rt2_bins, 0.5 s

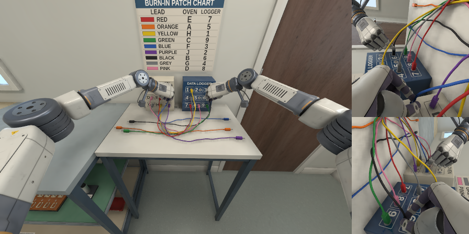R 751 -193 106, 70 5 -71, -8 100 0, 0, tips 18 38 124, 16 54 125, 6 44 64, -10 41 58, -21 41 52. L 756 43 104, 70 -8 -71, 11 99 0, 0, tips 19 -38 124, 16 -54 125, 6 -45 64, -10 -41 57, -22 -41 51. Base. Head 0 34. Camera 134 0 400, 83 0 -56, 0 -100 0

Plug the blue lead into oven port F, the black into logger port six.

0 124 128 133 128 128 131 255 128 128 128 128 127 128 128 127 130 128 128 130 128 128 129 125 129 133 128 127 126 254 127 131 129 127 125 129 128 129 131 128 128 130 128 129 130 128 128 128 128 128
